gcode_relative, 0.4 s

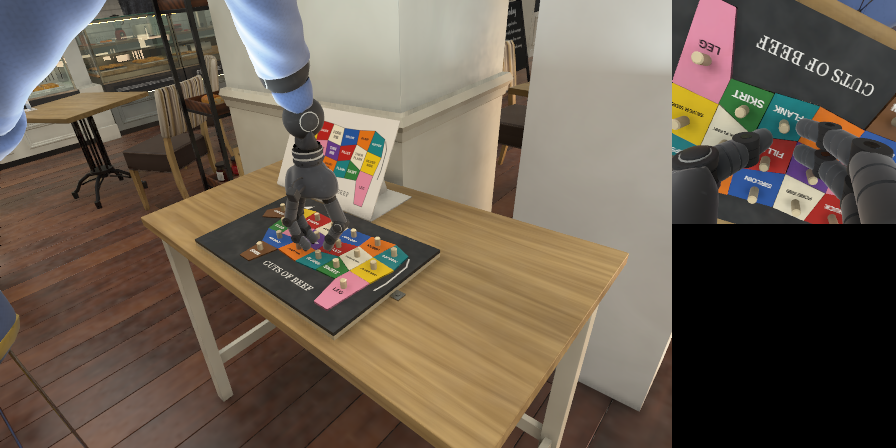R 302 -726 63, -1 2 -100, 52 86 1, 23, tips 0 -24 177, 15 22 179, -15 22 178. Base. Camera -459 -751 529, 87 -2 -49, -8 -99 -10

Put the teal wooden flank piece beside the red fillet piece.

G91 G1 X-0.1 Y0.4 Z27.5 A0.0 B0.0 C0.0 S23.5
